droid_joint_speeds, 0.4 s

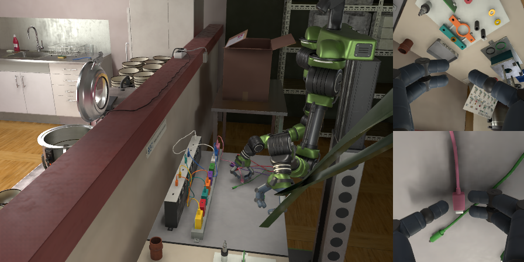R joints -23 -15 95 -15 -44 -158, 396 -109 18, -2 -2 -100, -99 -13 3, 25, tips 0 -21 129, 12 20 131, -12 21 131. L joints 62 10 123 -25 -98 -113, 295 657 342, 37 20 -91, -65 75 -9, 25, tips 0 21 129, 12 -20 131, -12 -20 130. Torso joints 767. Base. Camera 362 1750 1097, 15 -91 -39, -99 -17 1

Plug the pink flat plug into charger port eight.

[0.01, 0.03, -0.13, 0.01, 0.10, 0.00, 0.80, 0.000, 0.000, 0.000, 0.000, 0.000, 0.000, 0.000, 0.000, 0.000, 0.00, 0.00, 0.00, 0.00, 0.00, 0.00, 0.80, 0.000, 0.000, 0.000, 0.000, 0.000, 0.000, 0.000, 0.000, 0.000, 0.000, 0.000, 0.000, 0.000]
